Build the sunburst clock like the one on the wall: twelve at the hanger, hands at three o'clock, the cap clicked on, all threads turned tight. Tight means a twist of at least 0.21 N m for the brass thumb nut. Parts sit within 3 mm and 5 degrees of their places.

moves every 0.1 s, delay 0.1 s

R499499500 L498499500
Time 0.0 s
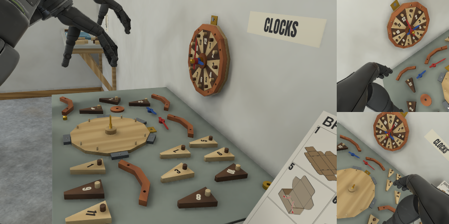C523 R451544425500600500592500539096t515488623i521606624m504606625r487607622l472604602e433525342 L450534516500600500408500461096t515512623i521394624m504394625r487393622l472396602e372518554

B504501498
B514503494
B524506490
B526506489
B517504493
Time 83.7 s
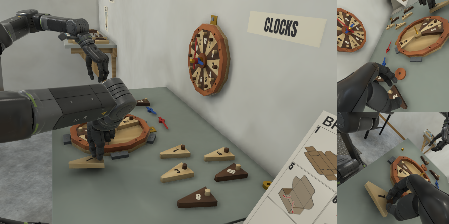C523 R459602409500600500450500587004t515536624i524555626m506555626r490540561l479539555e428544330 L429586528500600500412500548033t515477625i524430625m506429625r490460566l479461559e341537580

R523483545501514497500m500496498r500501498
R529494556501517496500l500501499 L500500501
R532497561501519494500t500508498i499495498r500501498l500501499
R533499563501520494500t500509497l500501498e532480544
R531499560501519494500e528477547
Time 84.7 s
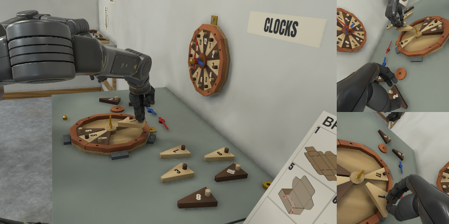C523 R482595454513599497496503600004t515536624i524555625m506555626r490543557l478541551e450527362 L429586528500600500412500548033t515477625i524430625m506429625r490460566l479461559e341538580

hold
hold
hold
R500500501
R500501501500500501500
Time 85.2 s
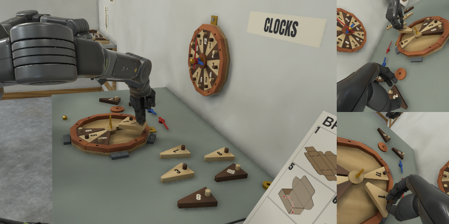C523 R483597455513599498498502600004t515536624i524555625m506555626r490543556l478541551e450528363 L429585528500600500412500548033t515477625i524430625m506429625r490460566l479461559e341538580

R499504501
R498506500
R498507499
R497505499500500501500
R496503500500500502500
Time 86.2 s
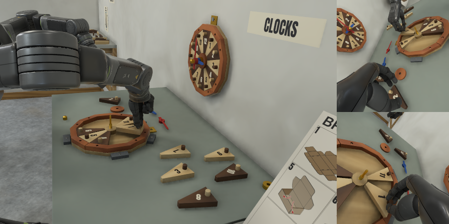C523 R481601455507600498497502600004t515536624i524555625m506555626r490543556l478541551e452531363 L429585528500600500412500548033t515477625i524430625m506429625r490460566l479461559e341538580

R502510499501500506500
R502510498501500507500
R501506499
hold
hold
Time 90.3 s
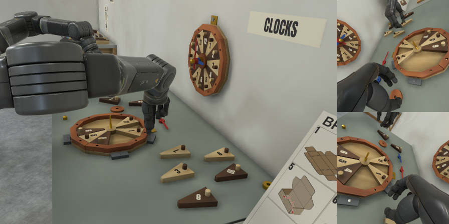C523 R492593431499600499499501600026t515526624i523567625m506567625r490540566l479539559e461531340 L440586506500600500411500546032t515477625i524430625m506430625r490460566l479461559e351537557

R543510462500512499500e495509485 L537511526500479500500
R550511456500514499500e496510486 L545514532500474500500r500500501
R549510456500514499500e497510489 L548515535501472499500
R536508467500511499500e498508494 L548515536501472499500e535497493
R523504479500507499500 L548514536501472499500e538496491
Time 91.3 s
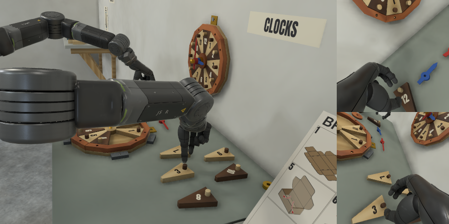C523 R518600409500600500524500597030t515524624i523569625m506569625r490540566l479539559e459537333 L480599535499600499405499470030t515476625i524431625m506431625r490460566l479461559e380536549

hold
L499499500
hold
hold
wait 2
L498499500
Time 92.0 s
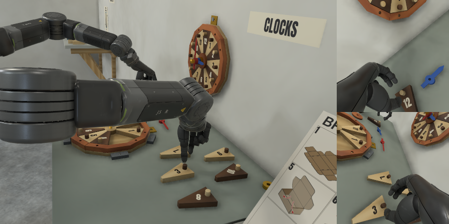C523 R518599409500600500524500597030t515524624i523569625m506569625r490540566l479539559e459537333 L481600536500600500406500466030t515476625i524431625m506431625r490460566l479461559e382537549

hold
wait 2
R499505499500501500500t500506500i500495500m500495500
R498511499
R498516499500501500500t500506500i500495500m500495500
R498516499t500505500i500494500m500494500 L499499500
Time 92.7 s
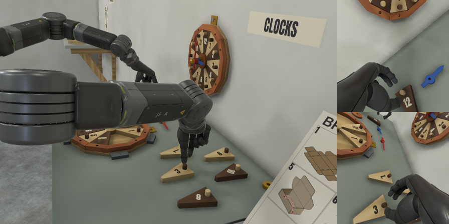C523 R518602409500600500525500597023t515528625i523566626m506566626r490540566l479539559e459538333 L481600536500600500406500466030t515476625i524431625m506431625r490460566l479461559e382537549

R499514499t500504500i500495500m500495500
R499509499t500504500i500494500m500494500
R499504500t500505500i500494500m500494500
Rt500505500i500494500m500494500
Rt500503500i500494500m500497500
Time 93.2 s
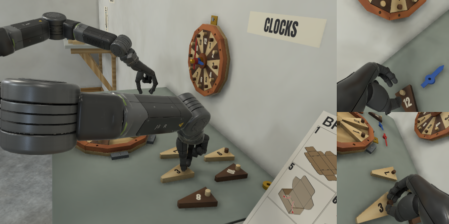C523 R518608409500600500525500597009t515534625i524558626m506558626r490540566l479539559e460541333 L481600536500600500406500466030t515476625i524431625m506431625r490460566l479461559e382537549

Rt500502499m500498499
Rt500506498i499497499m500496498
Rt501511496i499496498m500494497r500500497l500500498
Rt501509497i499498498m500496498
Rt501508498r500500497l501500497
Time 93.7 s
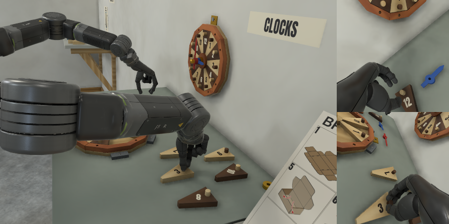C523 R518608409500600500525500597005t515535625i524554626m506556626r490540565l479539559e460541333 L481600536500600500406500466030t515476625i524431625m506431625r490460566l479461559e382537549

Rt500507498r500500497l501500497
Rr500500497
hold
Rr500501498l500501499
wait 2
R499492500r499501499l500501499
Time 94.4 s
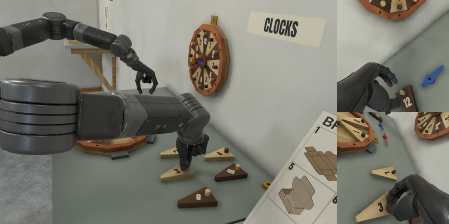C523 R518608409500600500525500597005t515536624i524555625m507556626r490541560l479540554e460541333 L481600536500600500406500466030t515476625i524431625m506431625r490460566l479461559e382537549

R498484500500501500500
R492472503501507500500e494482495 Le501501500
R486467506501513499500e490473492
R481475509500518499500e488468493
R478488511500521499500r500501499e490466500
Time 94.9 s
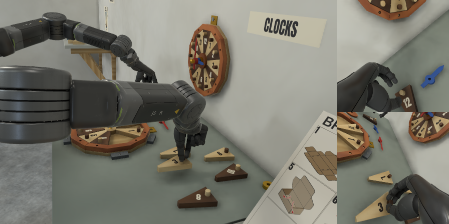C523 R516601409500600501531499595005t515536624i524555625m507556626r490541559l478541554e457534331 L481600536500600500406500466030t515476625i524431625m506431625r490460566l479461559e382537549

R476497511500522499500t500508498i499496499m499495498l500500499e491468503
R476498511501522498500t500509498r500501498l500501498e493476504
R475499511500523499500t500509497r500501498e496484504
R475499512500524499500e501495505
R476498512500525498500e505503506
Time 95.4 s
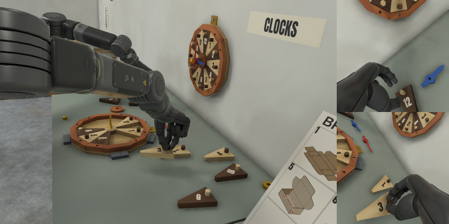C523 R504597415503600500565498576004t515536625i524555626m506556626r490543557l478541552e453521331 L481600537500600500406500466030t515476625i524431625m506431625r490460566l479461559e382537549

R476499512500525498500e509509508
R470499516500531498500e516511521
R461499521500539497500e522502543
R454499524499546496500e524490570
R452498526498549496500e520484590
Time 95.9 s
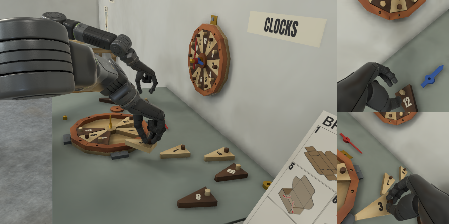C523 R490597422506600497594495535004t515537624i524555626m506556626r490543557l478542552e459524340 L481600536500600500406500466030t515476625i524431625m506431625r490460566l479461559e382537549

R452498525497548497500e510484597
R453499524497546498500e501490593
R464499517497536499500e496495568
R478500509498522500500e494497542
R490500502499510501500
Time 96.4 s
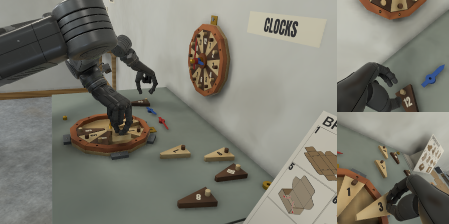C523 R468596434507599489592489461004t515537624i524555626m506556626r490543557l478542552e463518381 L481600537500600500406500466030t515476625i524431625m506431625r490460566l479461559e382537549

hold
Rt499505498m501496498
Rr500500501
R499499500500501500500l501499501
Rt500507499i499497499m500497499r500499501
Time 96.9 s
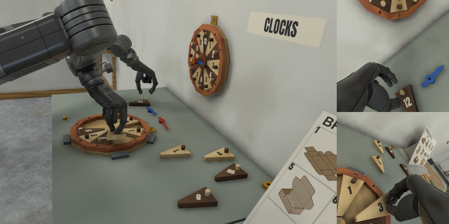C523 R466596434505599487588490453005t515536624i524555626m506555626r490543557l478542552e462517385 L481600537500600500406500466030t515476625i524431625m506431625r490460566l479461559e382537549

hold
hold
hold
R500500497
hold
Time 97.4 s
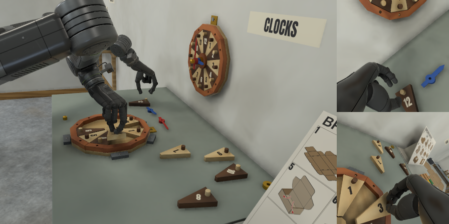C523 R466596435505599487587489452005t515536625i523555626m507556626r490542558l479541552e462517386 L481600537500600500406500466030t515476625i524431625m506431625r490460566l479461559e382537549

hold
R500499499
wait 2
R501500500500501501500
R503502501500502503500
R502505501
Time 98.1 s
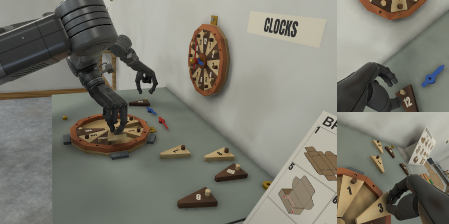C523 R466597434505599487587490452005t515536625i523555626m507556626r490542558l479541552e462517385 L481600537500600500406500466030t515476625i524431625m506431625r490460566l479461559e382537549

R501507500
R499507500501500500500
R498505501
R498503502502500501500
R498502503503500501500
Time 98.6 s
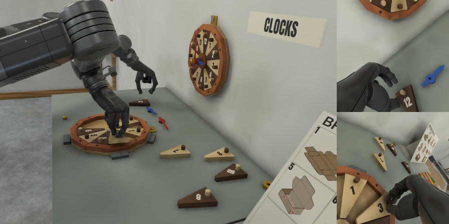C523 R467600435502599488587492451005t515536625i523555626m507556626r490542558l479541552e463520386 L481600537500600500406500466030t515476625i524431625m506431625r490460566l479461559e382537549

R498500503503500501500
R498500501503500501500
R499503499504500501500
R500507497505500502500
R500509496506500502500
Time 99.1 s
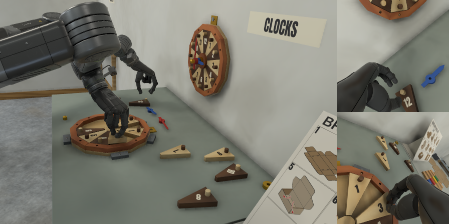C523 R466601437500600493587496451005t515536625i523555626m507556626r490542558l479541552e464521385 L481600537500600500406500466030t515476625i524431625m506431625r490460566l479461559e382537549

R500510496506500503500
R500506497504500502500
hold
hold
L500505499t500496500i500502500m500502500
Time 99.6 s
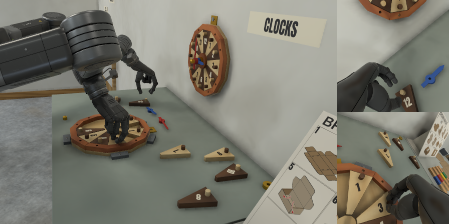C523 R466605436497600500587503451005t515536625i523555626m507556626r490542558l479541552e465524381 L481600537500600500406500466030t515476625i524431625m506431625r490460566l479461559e382537549

L501511498t500494500i500505500m500505500
L501516497
L500515497t500495500i500505500m500505500
L499513498t500495500i500505500m500505500
L499509498t500495500i500505500m500505500
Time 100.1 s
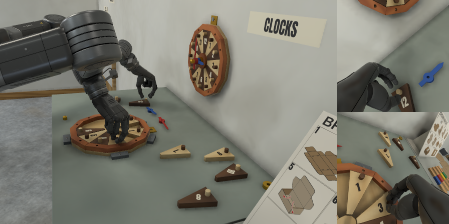C523 R466605436497600500587503450005t515536625i523555626m507556626r490542558l479541552e465524381 L481605536500600500406500466019t515470625i524436625m506436625r490460566l479461559e383540549

Lt500495500i500505500m500505500
Lt500495500i500505500m500505500
Lt500495500i500505500m500505500
Li499506500m500505500
L500499499t500497499i499502499m500501499
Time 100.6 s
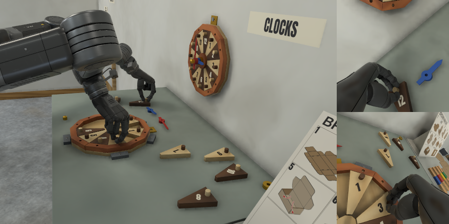C523 R466605436497600500587503451005t515536625i523555626m507556626r490542558l479541552e465524381 L481608536500600500406500466006t515464625i524442626m506443626r490460566l479461559e384541549

L500499499500500501500t501492497i499503498m500502498r500500498l500499499
Rt501507498i500498499m499496498 Lt501489496i499503498m500503498r500500497l501500497
Ll501499497
Li499505498m500504498r500500497
Lr500500497l501499498
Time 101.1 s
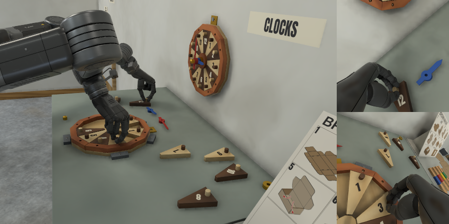C523 R466605437497600500587503451005t515536625i524555625m506556626r490542558l479541552e465524381 L481608536499600500406499466004t515462624i524443625m506443625r490460564l479461557e384541548

Lr500500497l500500498
L499498498
Lr500500497l500500498
hold
L500498499
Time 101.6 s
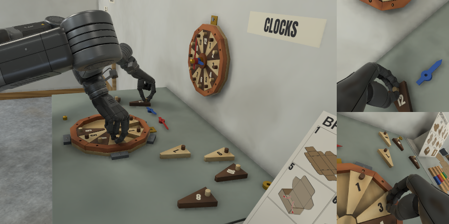C523 R466605437497600500587503451005t515536625i524555625m506556626r490542558l479541552e465524381 L481608536499600500406499466004t515462624i524443625m506443625r490460561l479460555e384541548

Lr500499498l500499498
hold
Rt500503499i500498499m500498499
R500499499t500501500i500499500m500499500 L499497499r499499499l500499499
Rt500499500i500501500m500501500 L499494499
Rt500498500i500502500m500502500 L499491499
R500497499t500498500i500503500m500503500 L500487498r500499499
